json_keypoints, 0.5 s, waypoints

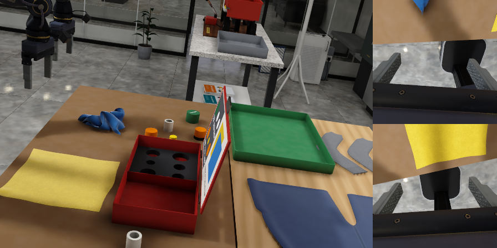R 444 24 1113, 0 0 -100, 0 -100 0, 110. L 371 344 1105, 0 0 -100, 0 -100 0, 110. Base. Camera 1064 -1156 1573, -12 91 -39, 97 19 13
{"right": {"points": [444.5, 24.2, 1233.1, 444.4, 89.3, 1113.1, 444.4, -40.7, 1113.1]}, "left": {"points": [370.7, 344.4, 1225.3, 370.5, 279.4, 1105.3, 370.6, 409.4, 1105.4]}, "base": [0.0, 0.0, 0.000]}

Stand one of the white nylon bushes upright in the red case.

{"right": {"points": [445.7, 26.8, 1233.0, 445.5, 91.7, 1113.0, 445.5, -38.3, 1113.1]}, "left": {"points": [372.0, 346.6, 1224.4, 371.9, 281.5, 1104.5, 371.9, 411.5, 1104.4]}, "base": [97.7, 93.7, 0.044]}
